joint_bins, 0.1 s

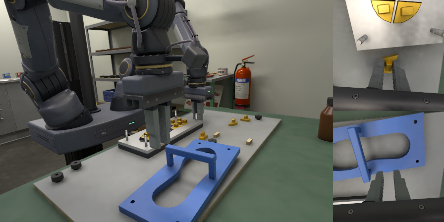R joints 0 44 6 67 -25 72 13, 590 -216 119, 1 0 -100, 0 -100 0, 17. L joints -1 33 5 110 -34 45 -69, 433 180 34, 0 0 -100, -98 18 0, 14. Torso joints 432. Base. Camera 831 -477 266, -62 74 -25, 77 63 -6

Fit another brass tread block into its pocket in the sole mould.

128 128 128 128 128 128 128 39 128 128 128 128 128 128 128 0 128 128 128 128
